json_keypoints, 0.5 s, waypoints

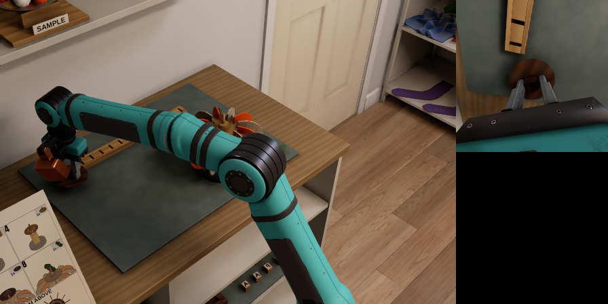R 835 358 55, 0 0 -100, -83 -55 0, 31. Base. Camera -365 741 1176, 60 -46 -65, -59 -81 3
{"arm": {"points": [835.0, 358.5, 175.2, 855.9, 371.8, 55.1, 813.6, 343.9, 55.3]}, "base": [0.0, 0.0, 0.000]}

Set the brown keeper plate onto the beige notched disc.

{"arm": {"points": [769.0, 207.3, 258.8, 779.0, 207.4, 138.8, 758.7, 207.4, 138.8]}, "base": [-0.1, 0.0, 0.000]}
